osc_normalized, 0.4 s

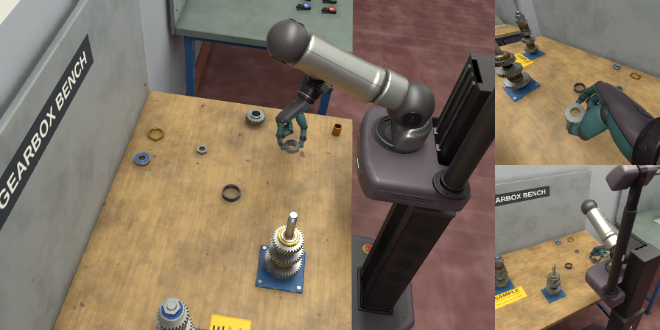R 328 -65 148, -21 53 -82, 93 36 0, 26, tips 16 19 124, 15 74 125, 6 45 63, -10 42 56, -22 41 51. Base. Camera 389 967 1236, 4 -65 -76, -99 -14 6

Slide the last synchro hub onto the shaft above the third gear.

[-0.048, 0.510, 0.311, 0.000, 0.009, 0.103, 0.78, 0.000, 0.000, 0.000, 0.000, 0.000, 0.000, 0.000, 0.000, 0.000, 0.000, 0.000, 0.000, 0.000, 0.000, 0.000, 0.000, 0.000, 0.000]
